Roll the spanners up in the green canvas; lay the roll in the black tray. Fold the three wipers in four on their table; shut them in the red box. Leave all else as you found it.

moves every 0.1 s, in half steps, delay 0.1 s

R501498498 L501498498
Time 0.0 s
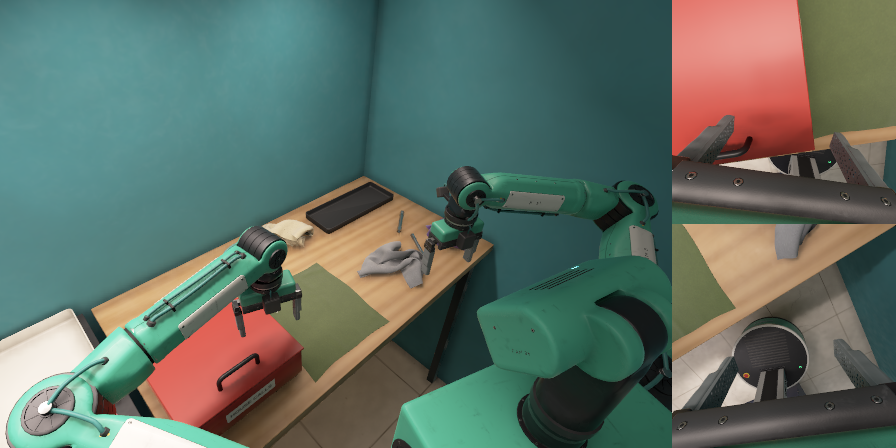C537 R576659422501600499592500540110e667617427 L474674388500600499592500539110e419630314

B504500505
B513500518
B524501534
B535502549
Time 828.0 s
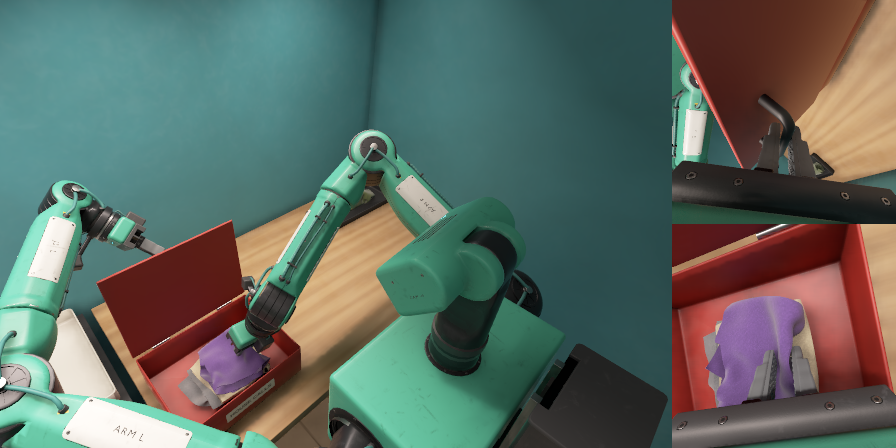C537 R457697389461591515571519567024e528598443 L423644407575566504445559559010e407620315

R512494508501500498500
R519488511504500497500
R524480514504500495500
R527472518505500494500e521476503
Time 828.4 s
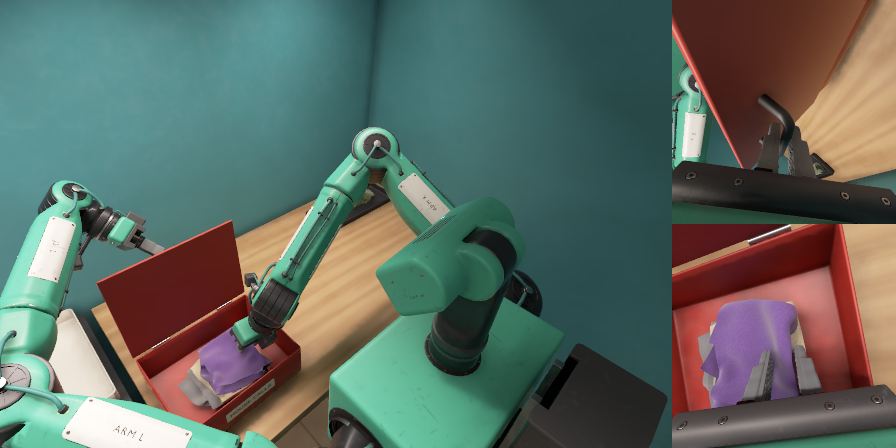C537 R460695391463591517572516568025e530596444 L423644407575566504445559559010e407620315

R524464519505500494503
R522460515503500495500
R517458511503500495500
R513456509501500494500
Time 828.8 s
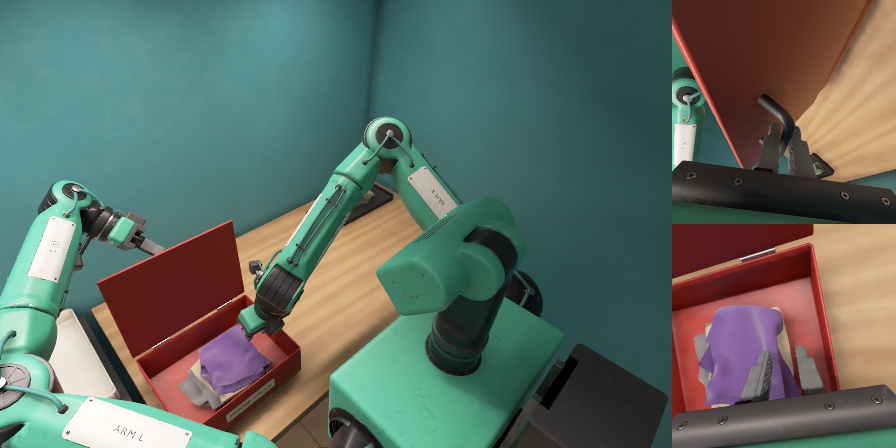C537 R464687395467592519572511568028e536591445 L423644407575566504445559559010e407620315

R509456504498500495500
R505456503495500493504
R504456500493500492500e518492509
R504456500493500492500
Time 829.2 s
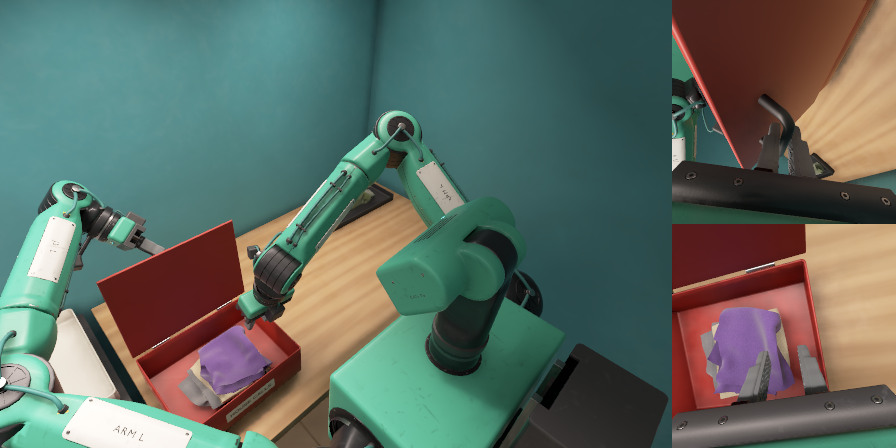C537 R465678395471594517572510568032e539589446 L423644407575566504445559559010e407620315

R504460500495498493500
R504464502496498494500
R504474502496500494500
R504480502497500496503
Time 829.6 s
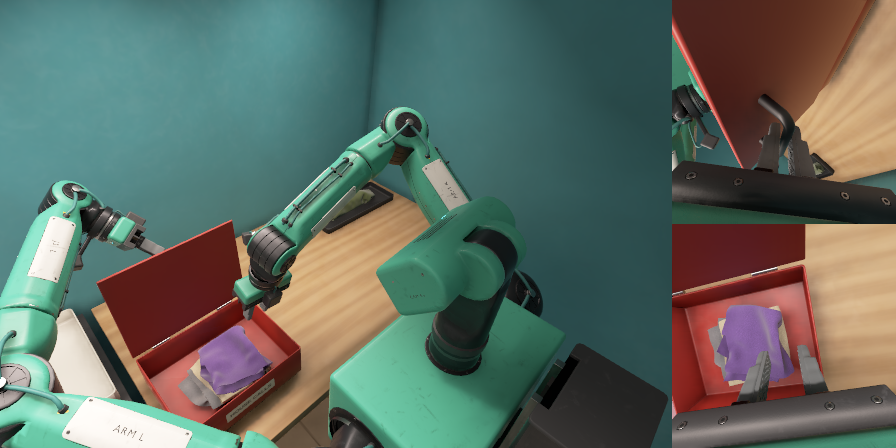C537 R465670395477596513572508568032e543587448 L423644407575566504445559559010e407620315

hold
R503496499500500500500
R503498499
hold
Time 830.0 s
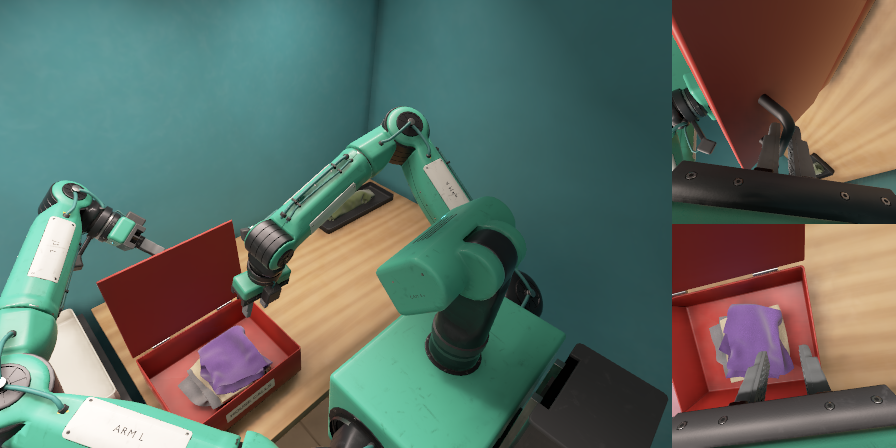C537 R465669395477597512572508568035e543587448 L423644407575566504445559559010e407620315

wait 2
R499500497500492500500
R495500493501484498503
R488500488502474496500
R486502482501468494500
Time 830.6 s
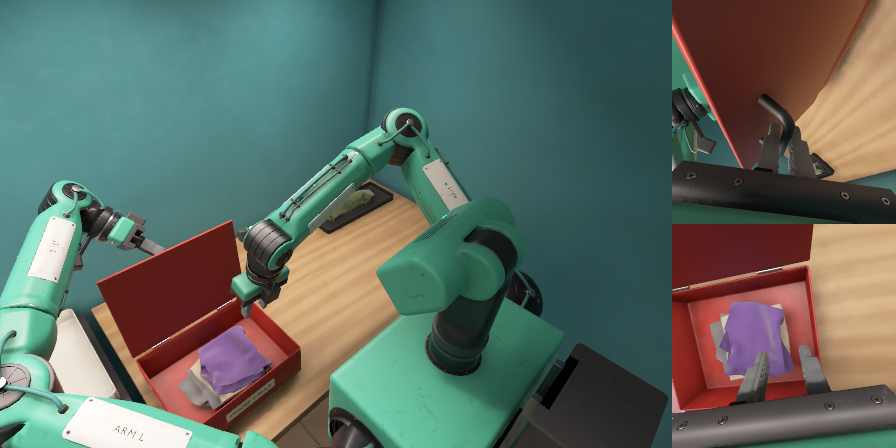C537 R465669395477597511569508572038e542588448 L423644407575566504445559559010e407620315

R486504480501464494500e478522500
R483506480500464496503e477520497
R481506480502464496500
R483506480502464496500
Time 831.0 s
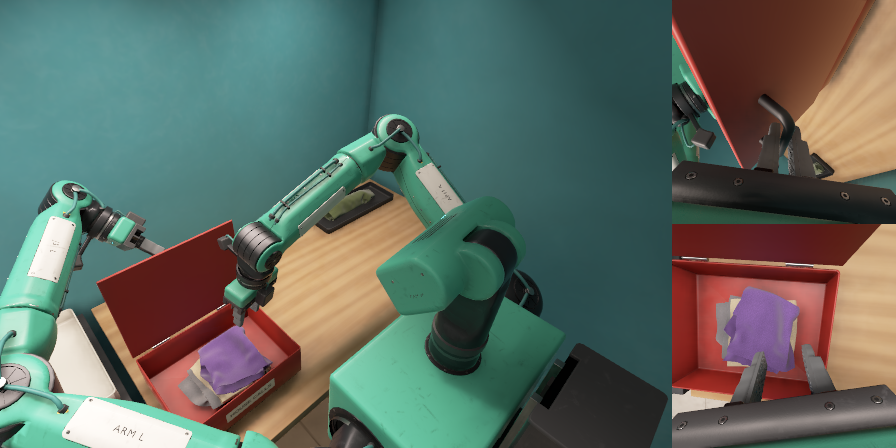C537 R460670390479598505545505589041e536594448 L423644407575566504445559559010e407620315

R483506480500466496500
R481510480501464494503
R481510480503464495500
R479510479502464496500
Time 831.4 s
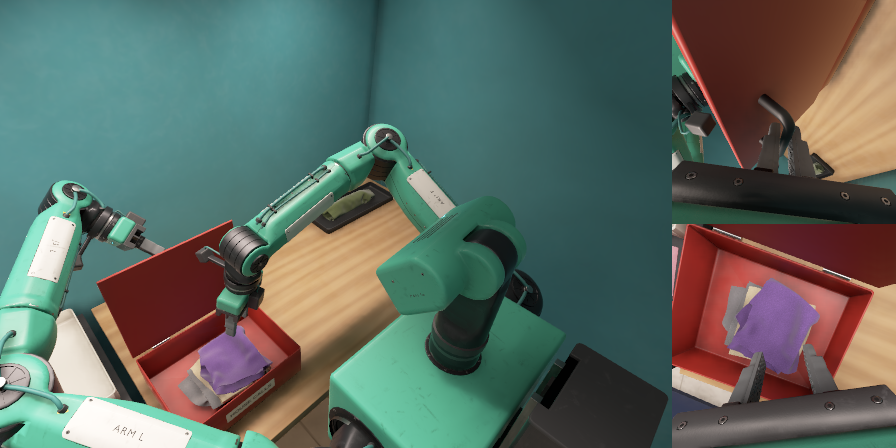C537 R455672386483598501520502598044e530599447 L423644407575566504445559559010e407620315

R479510479501466498500
R479512479501466498500e476526490
R477512478500464500500e473526487
R478514476500464500503e473528487
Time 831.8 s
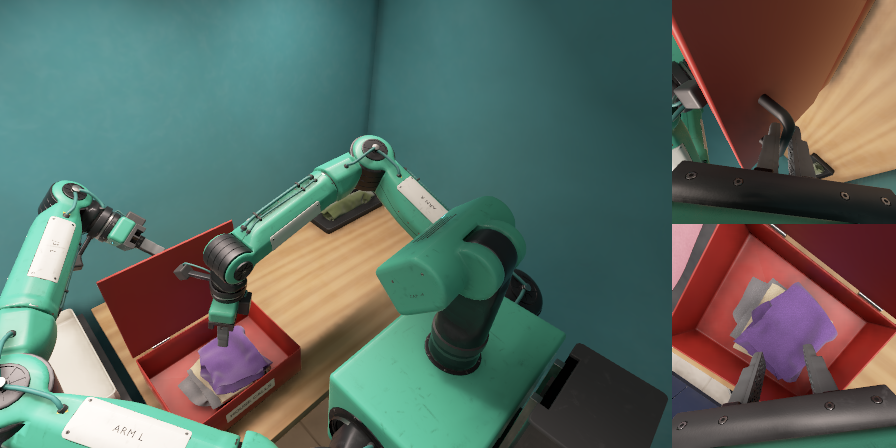C537 R450675381485599497493502600044e525605444 L423644407575566504445559559010e407620315

R477516478500464500500
R476520477500464500500
R474520476500464500500
R475522474501464498500
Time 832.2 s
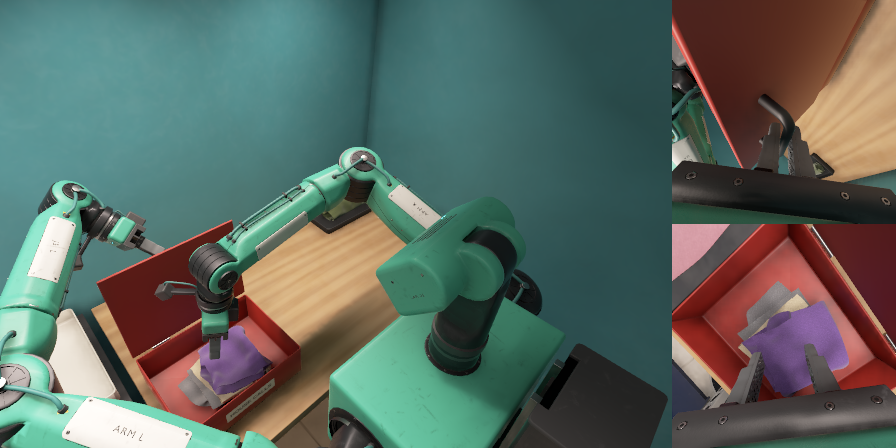C537 R444679376487599493467502594047e519612441 L423644407575566504445559559010e407620315

R477520478501468498500
R480518481500472500500
R486514487500480500500
R491508491500486500500
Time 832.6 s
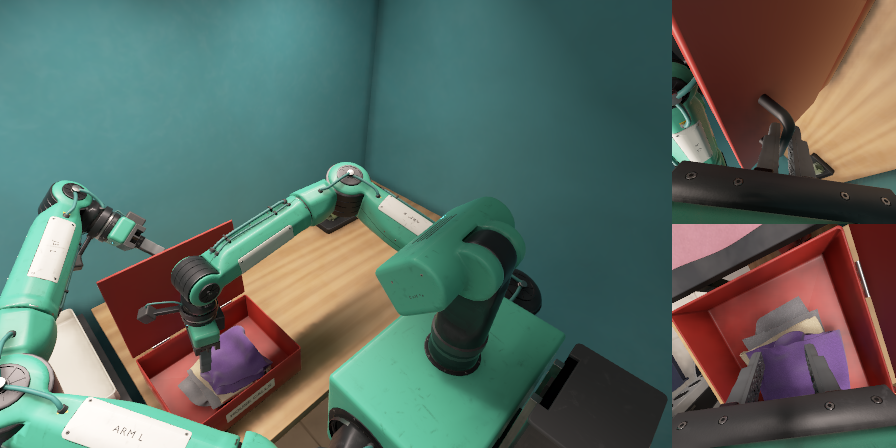C537 R439684372490599491446502584047e513618437 L423644407575566504445559559010e407620315

R496504494e495504493
hold
hold
hold
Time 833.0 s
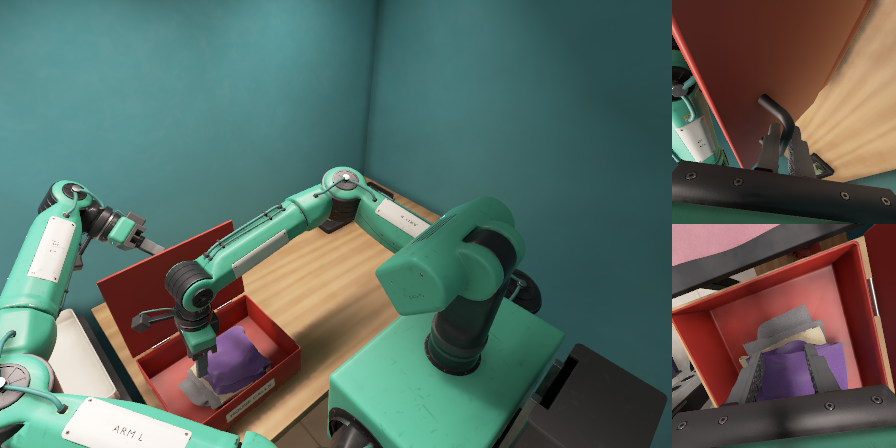C537 R438685371490599490442502582047e513618436 L423644407575566504445559559010e407620315

R503502499
R501508498504502497495
R502516496504504495500
R503522495505504494500
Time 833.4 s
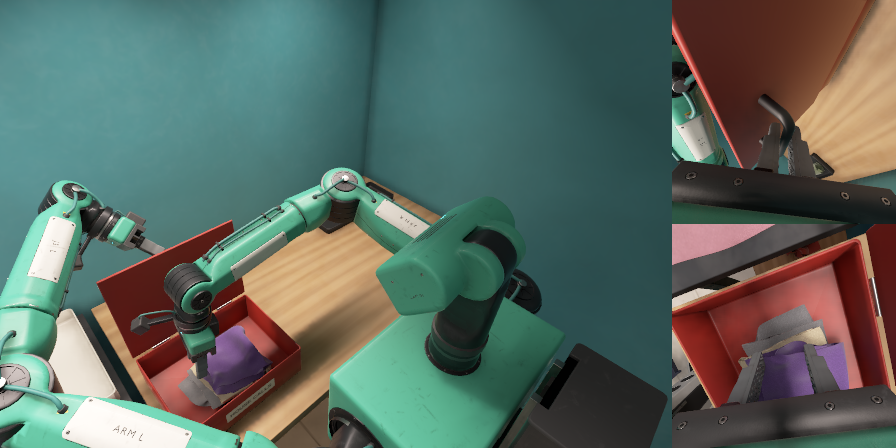C537 R437687371492599492444502583042e511619435 L423644407575566504445559559010e407620315

R502524496508504493495
R503524499508504493500
R504526500505504494500
R504526500504504495500
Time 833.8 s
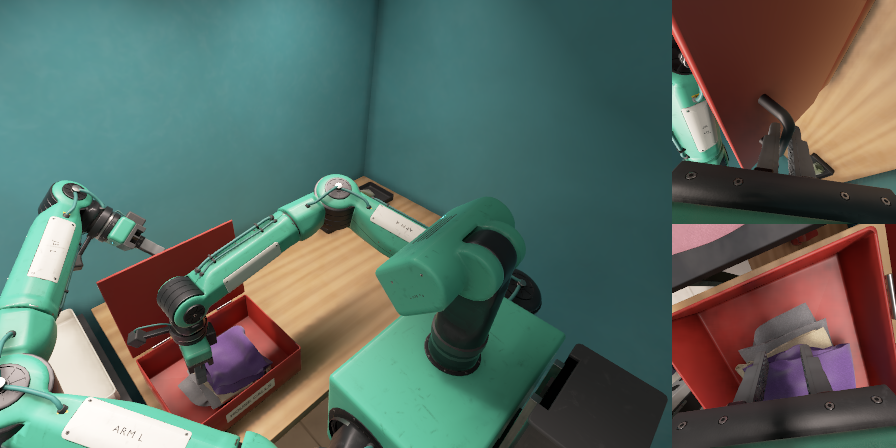C537 R437693370497600497446501584037e508621431 L423644407575566504445559559010e407620315

R504524502504504497500
R504522500504502497500
R503516499504502497497e494508490
R503510499e495502491
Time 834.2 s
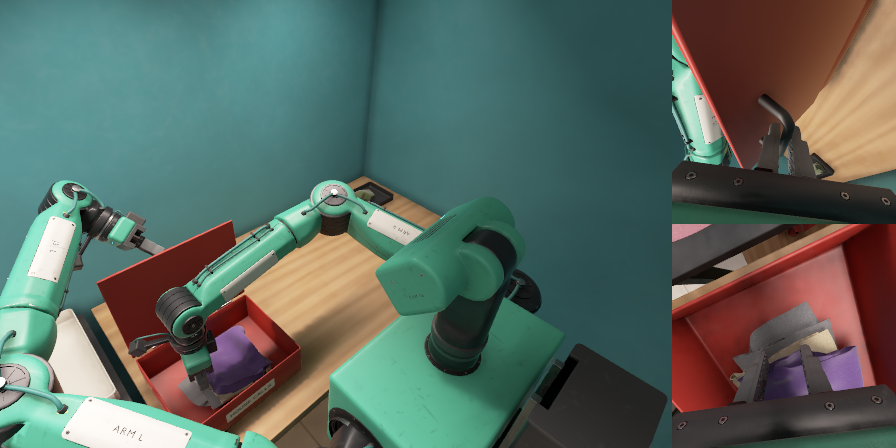C537 R438698370500600500448500585037e507623429 L423644407575566504445559559010e407620315

hold
R504500502
hold
hold
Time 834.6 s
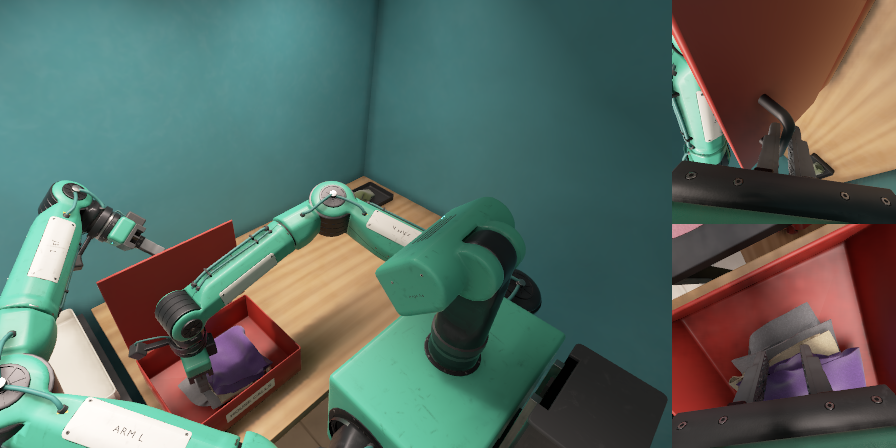C537 R438698370500600500448500585034e507623429 L423644407575566504445559559010e407620315

hold
hold
R502498501500500500494
hold
R503498499500500500494
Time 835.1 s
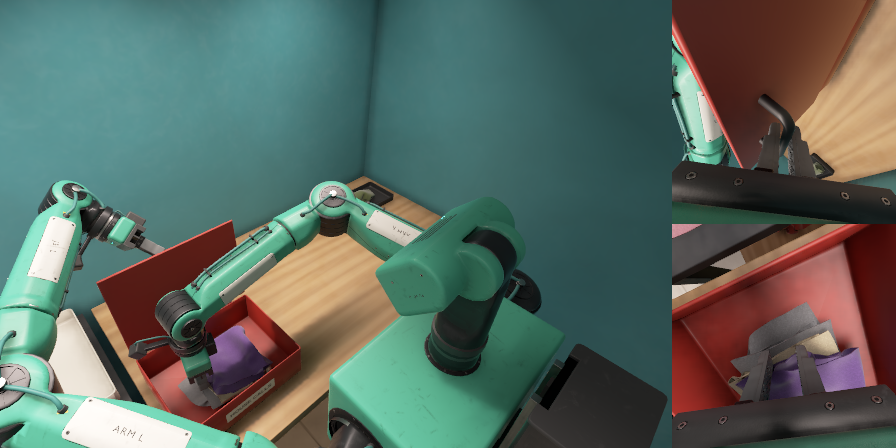C537 R437698370500600500448500585028e507623428 L423644407575566504445559559010e407620315

hold
R504498500500500500494
hold
R502498501499500502494
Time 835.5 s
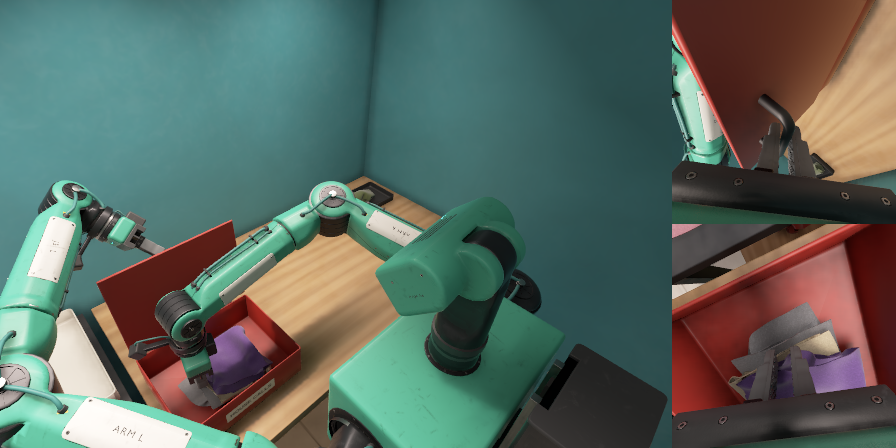C537 R438698370500600500448500585016e507623428 L423644407575566504445559559010e407620315

hold
R503498499500500500497
hold
R504498500500500500497
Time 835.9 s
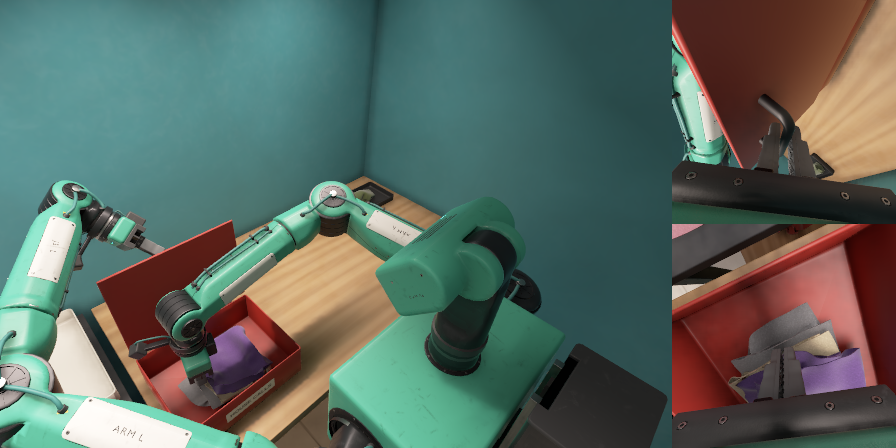C537 R437698370500600500448500585002e507623428 L423644407575566504445559559010e407620315

R504498502
hold
R502498501500500500504
hold
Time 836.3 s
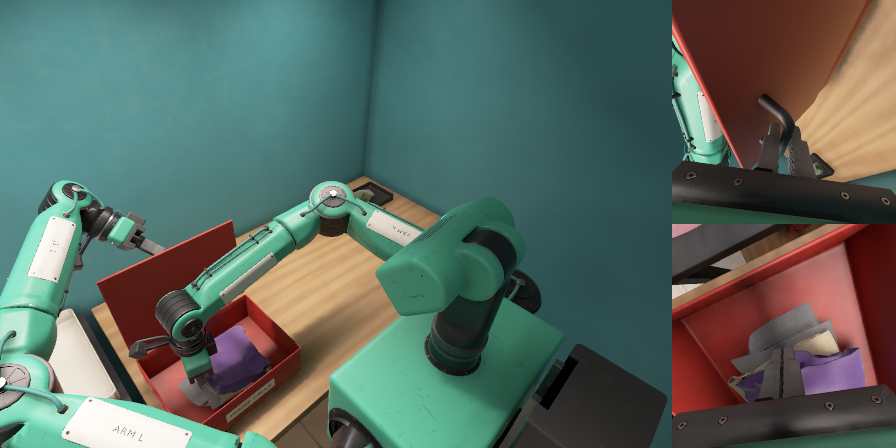C537 R437698370500600500448500585002e507623429 L423644407575566504445559559010e407620315

hold
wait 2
R506498496504498502500
R507498495509494504500
R509498491513490509500
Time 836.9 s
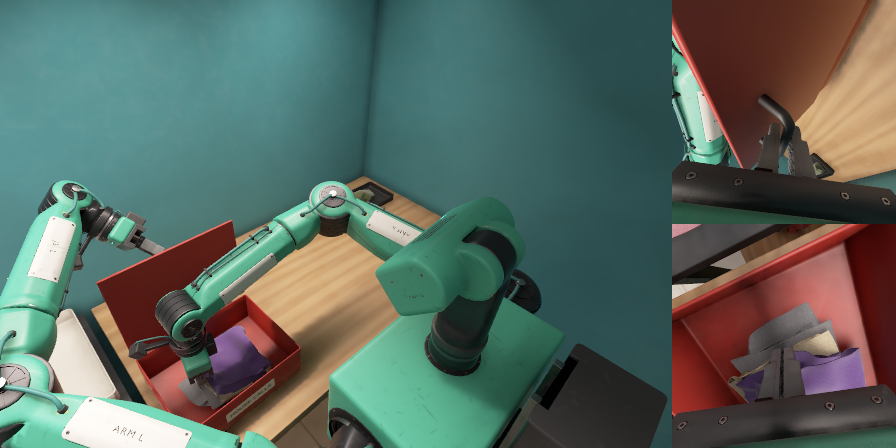C537 R438698370499600502447498585002e507622428 L423644407575566504445559559010e407620315

R511498487517488511500
R512496486519488511500
R512496486518488509500
R512496488516490508500
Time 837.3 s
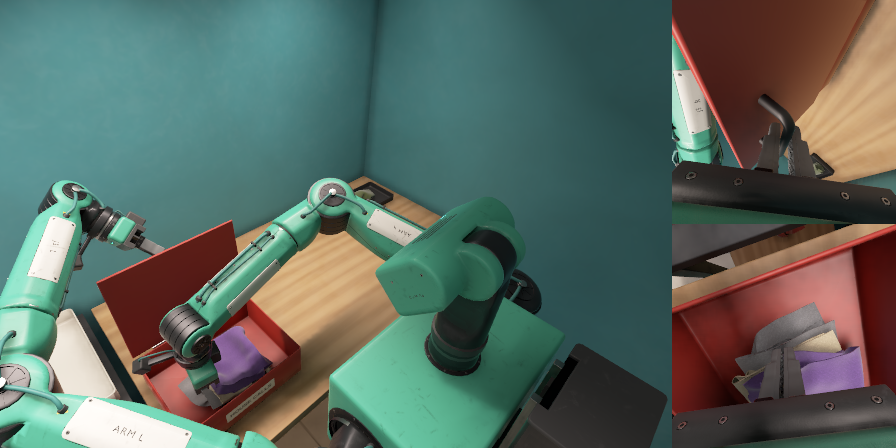C537 R439698367491599514441484579002e506617423 L423644407575566504445559559010e407620315

R512498490513490509500
R508498493510492507500
R505498494507496504500e497488483
R504498495505498503500
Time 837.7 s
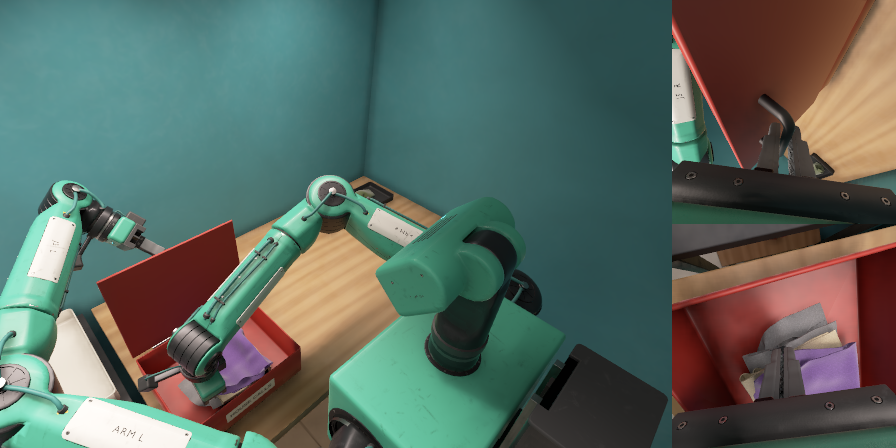C537 R441698365485596522437474573002e505613419 L423644407575566504445559559010e407620315

hold
R504498502500500500500
hold
R502498501500500500510
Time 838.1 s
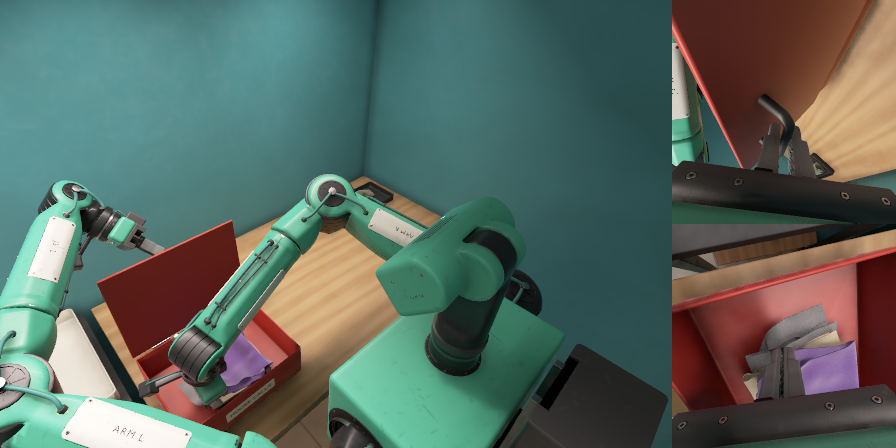C537 R441698365485596524437472572002e505613419 L423644407575566504445559559010e407620315

R504496497500500500507
R506496496500500500504
R506496496
R505496494
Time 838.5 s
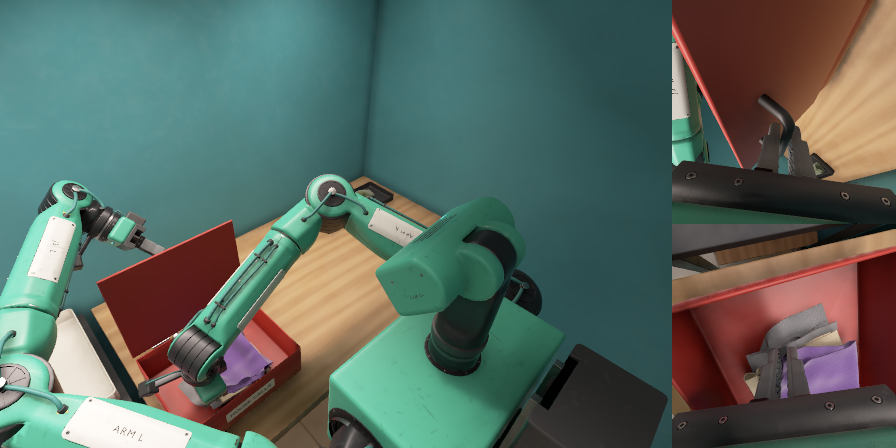C537 R442698365485596524437472572014e505612418 L423644407575566504445559559010e407620315

R509488487
R513474482499500502508
R512454488493504501500
R508442502485510499505
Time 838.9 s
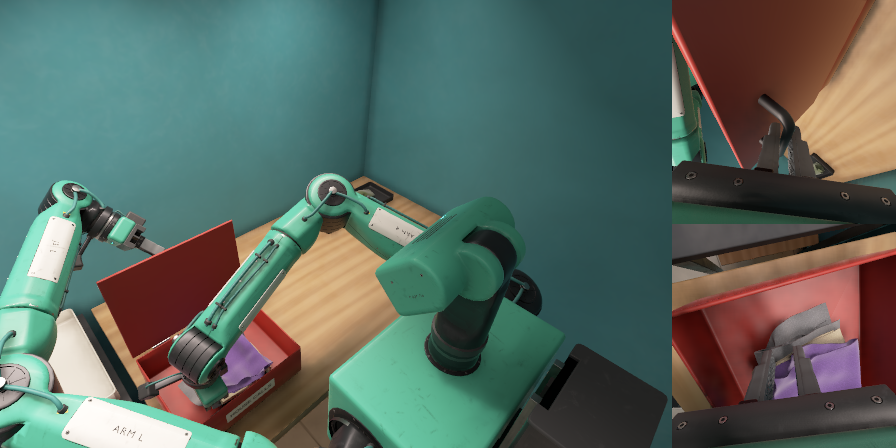C537 R443694362485596523437473573022e506610418 L423644407575566504445559559010e407620315

R507442512482514500500
R509452518484516501505e524486538
R510458521486518502500
R510464521486520502504
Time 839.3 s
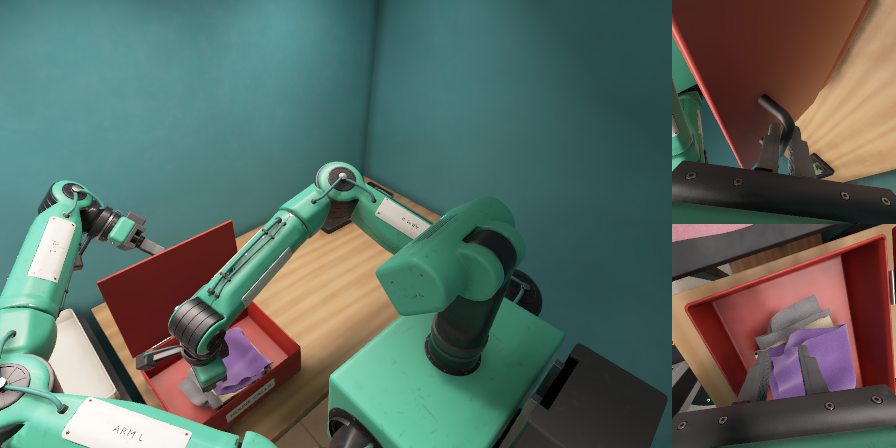C537 R444683364486598513445482582032e511607427 L423644407575566504445559559010e407620315

R513470524486522502500
R512474526486520502503
R511482528487518503500
R511488523490516502500
